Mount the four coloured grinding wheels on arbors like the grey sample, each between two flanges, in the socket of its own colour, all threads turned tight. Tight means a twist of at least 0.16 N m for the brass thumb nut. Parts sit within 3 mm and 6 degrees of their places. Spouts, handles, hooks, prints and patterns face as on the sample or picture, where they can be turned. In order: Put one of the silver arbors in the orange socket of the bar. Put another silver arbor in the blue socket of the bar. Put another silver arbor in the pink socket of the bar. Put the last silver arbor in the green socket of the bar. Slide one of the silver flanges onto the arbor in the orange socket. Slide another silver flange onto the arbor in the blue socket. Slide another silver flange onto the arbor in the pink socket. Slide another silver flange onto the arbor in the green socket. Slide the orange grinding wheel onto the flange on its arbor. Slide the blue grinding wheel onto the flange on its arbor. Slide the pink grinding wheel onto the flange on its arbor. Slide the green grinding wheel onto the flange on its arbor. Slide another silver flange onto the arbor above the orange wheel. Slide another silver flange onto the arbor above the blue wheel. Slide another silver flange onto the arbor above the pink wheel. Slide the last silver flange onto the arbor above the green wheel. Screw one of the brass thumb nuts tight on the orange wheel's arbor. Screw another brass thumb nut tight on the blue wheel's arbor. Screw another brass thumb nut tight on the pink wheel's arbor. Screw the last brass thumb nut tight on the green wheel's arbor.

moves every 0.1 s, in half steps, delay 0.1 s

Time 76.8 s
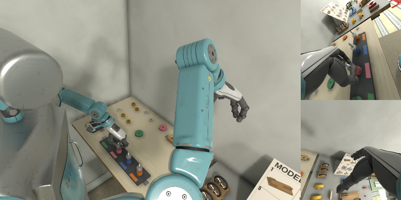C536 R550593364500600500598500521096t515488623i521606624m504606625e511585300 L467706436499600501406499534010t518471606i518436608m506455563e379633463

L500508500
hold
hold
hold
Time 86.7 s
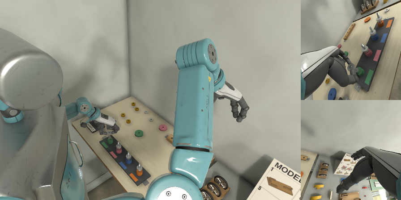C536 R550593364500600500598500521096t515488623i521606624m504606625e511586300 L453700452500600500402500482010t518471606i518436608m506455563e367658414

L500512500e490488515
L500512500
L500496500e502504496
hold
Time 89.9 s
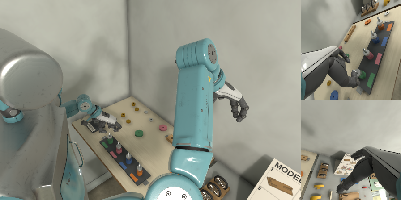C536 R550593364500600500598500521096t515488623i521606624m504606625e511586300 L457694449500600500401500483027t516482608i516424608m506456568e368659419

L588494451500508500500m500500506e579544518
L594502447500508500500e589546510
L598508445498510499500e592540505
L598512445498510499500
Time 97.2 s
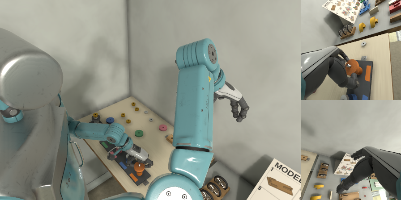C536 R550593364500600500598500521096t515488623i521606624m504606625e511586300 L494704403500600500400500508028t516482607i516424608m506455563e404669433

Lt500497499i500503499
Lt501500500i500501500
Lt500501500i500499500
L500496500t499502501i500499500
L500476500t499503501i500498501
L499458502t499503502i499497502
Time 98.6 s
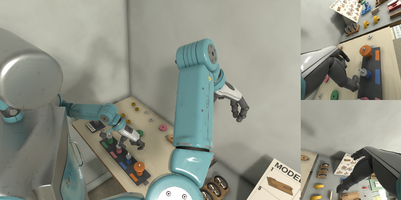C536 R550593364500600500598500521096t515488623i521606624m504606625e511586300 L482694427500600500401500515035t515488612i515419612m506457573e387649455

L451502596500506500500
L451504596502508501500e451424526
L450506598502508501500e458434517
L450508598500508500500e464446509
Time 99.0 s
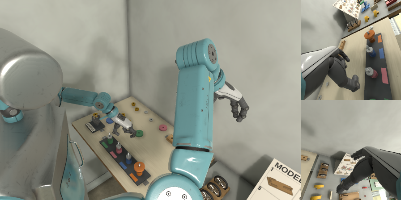C536 R550593364500600500598500521096t515488623i521606624m504606625e511585300 L471694448500600500402500521035t515487611i515419612m506457574e377633461

L451510596500508500500
L449512595500508500500
L449516595502508501500
L449520595502508501500
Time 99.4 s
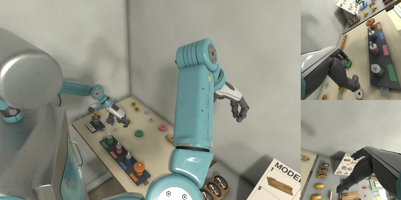C536 R550593364500600500598500521096t515488623i521606624m504606625e511585300 L461696468500600499403500526035t515487611i515419612m506457574e372627461

L452524594500508500500
L453530591500508500500
L456538585502506501500
L459546576502506501500
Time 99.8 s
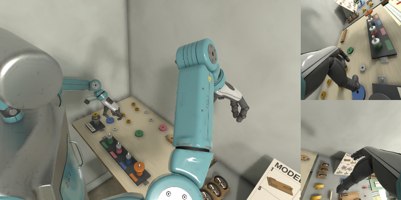C536 R550593364500600500598500521096t515488623i521606624m504606625e511585300 L451702487501600499405501531035t515487611i515419612m506457574e374631461

L473546553
L485542528
L494528512501502503500
hold
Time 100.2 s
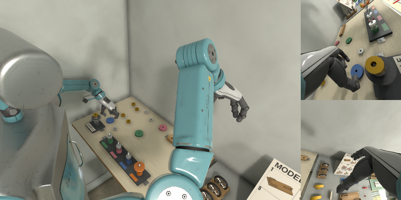C536 R550593364500600500598500521096t515488623i521606624m504606625e511585300 L446711497500600499406501533035t515487611i515419612m506457574e380635461

L500500500502500501500
hold
hold
L500510500
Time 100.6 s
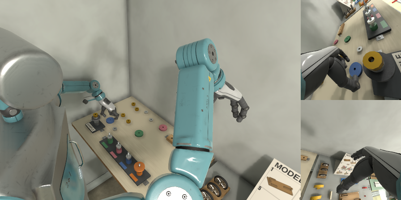C536 R550593364500600500598500521096t515488623i521606624m504606625e511585300 L446711497500600500406500534035t515487611i515419612m506457574e380635461

L500520500
L500522500
L499520502
L500516500
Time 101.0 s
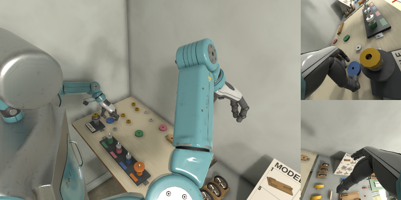C536 R550593364500600500598500521096t515488623i521606624m504606625e511585300 L446715497500600500406500534035t515487611i515419612m506457574e382638461

L498512499
L500506500
hold
hold
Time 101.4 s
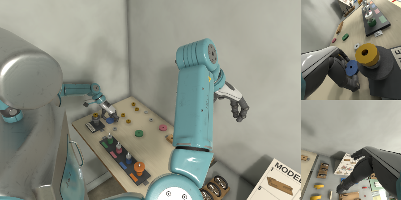C536 R550593364500600500598500521096t515488623i521606624m504606625e511585300 L446717497500600500406500534034t515487611i515419612m506457574e382638461

Lt500497497i501502496
L500504500t501495496i501505496
L500504500
Lt501496498i501504499
L500502500t500498499i500500499
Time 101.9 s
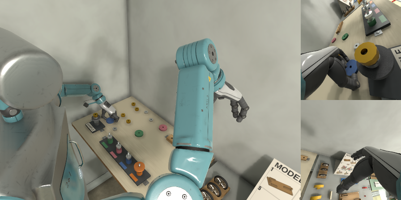C536 R550593364500600500598500521096t515488623i521606624m504606625e511585300 L446717497500600500406500534028t516483607i516423608m506457574e383639461

L500502500t500497499i500502499m500500499
Lt500495499i500504499m500500497
L500498500t500494499i501506499
L504482493m500500497
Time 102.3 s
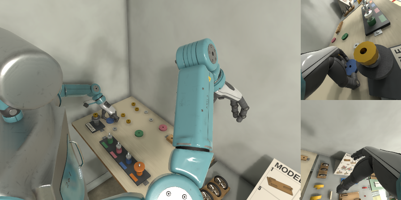C536 R550593364500600500598500521096t515488623i521606624m504606625e511585300 L446718497500600500406500534026t516481606i516423607m506457572e383639461

L508462480i501506499m500500497e475472505
L521450455t501494499m500500497e462462503
L532448429m500500497
L541450411
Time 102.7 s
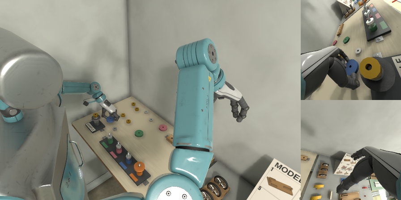C536 R550593364500600500598500521096t515488623i521606624m504606625e511586300 L449710491499600500406499534026t516482607i516424607m506457569e376632461

L542454405m500500497
L544460401
L545464399m500500497e497476510
L546468398
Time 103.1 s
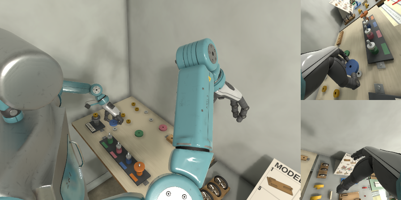C536 R550593364500600500598500521096t515488623i521606624m504606625e511586300 L457701471500600501406499534026t516482607i516424607m506457565e373627462

L548470399
L548474399m500499499
L546476398
L547480396
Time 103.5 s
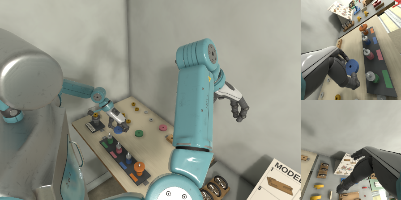C536 R550593364500600500598500521096t515488623i521606624m504606625e511586300 L467695449499600501406499534026t516482607i516424607m506456564e378627465

L547486396e549556496
L545494399e552574482
L543502407e551582470
L534514430
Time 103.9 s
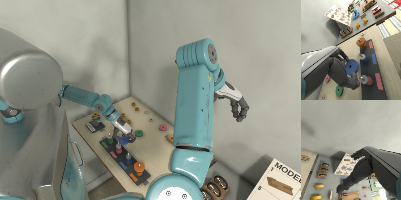C536 R550593364500600500598500521096t515488623i521606624m504606625e511585300 L476693428499600501406499534027t516482607i516424607m506456563e388641462

L523522451
L510518476
hold
hold
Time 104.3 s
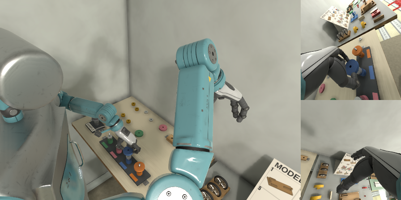C536 R550593364500600500598500521096t515488623i521606624m504606625e511585300 L480696419500600500406500534027t516482607i516424607m506456563e392648457

hold
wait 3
L500502500
L500506500
L500510500
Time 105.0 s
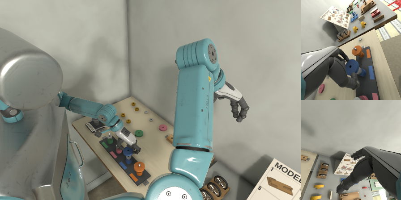C536 R550593364500600500598500521096t515488623i521606624m504606625e511586300 L480697419500600500406500534027t516482607i516424607m506456563e392648457

L500510500
L500510500
L500510500
L500510500
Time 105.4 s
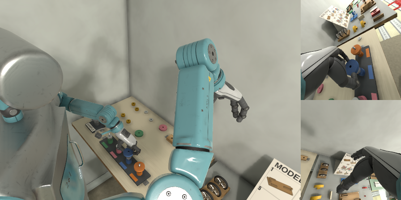C536 R550593364500600500598500521096t515488623i521606624m504606625e511586300 L480699419500600500406500534027t516482607i516424607m506456563e392649457

L500510500
L500510500
L500510500
L500510500
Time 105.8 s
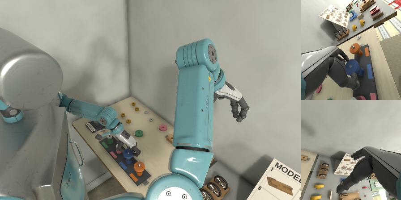C536 R550593364500600500598500521096t515488623i521606624m504606625e511586300 L480701420500600500406500534027t516482607i516424607m506456563e392650456

L500510500
L500510500
L500510500
L500510500
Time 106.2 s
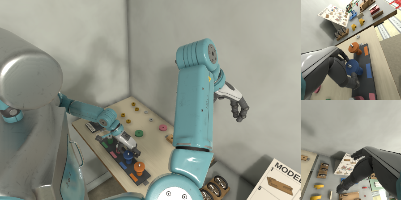C536 R550593364500600500598500521096t515488623i521606624m504606625e511586300 L480703420500600500406500534027t516482607i516424607m506456563e391650455

hold
hold
hold
L500500500t500497499i500503499
Lt501500500i500501500
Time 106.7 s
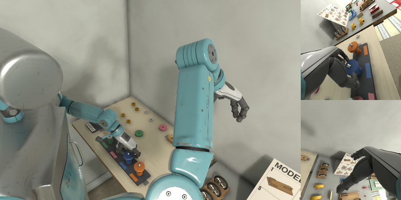C536 R550593364500600500598500521096t515488623i521606624m504606625e511585300 L480704420500600500406500534027t516482607i516424607m506456563e391650455

Lt499501500i500499500
L500496500t499502500i500498500
L500476500t499503501i500498501
L501456503t499503502i499497503
